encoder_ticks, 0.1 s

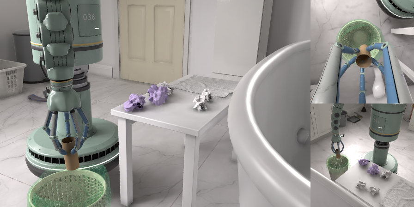R joints 60 35 -7 14 -10 7 -64, 324 -332 419, -1 2 -100, 89 45 0, 35, tips 0 -22 191, 28 -9 191, 16 23 191, -13 17 191, -19 -6 191. Torso joints 65. Camera 985 -906 856, -49 81 -32, 85 52 1
2726,2449,1968,2208,1940,2123,1320,35,0,-22,191,28,-9,191,16,23,191,-13,17,191,-19,-6,191,65

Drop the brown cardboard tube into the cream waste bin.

2701,2470,1988,2191,1914,2121,1326,21,0,-14,188,11,-2,186,7,8,185,-2,4,185,-7,-2,187,65
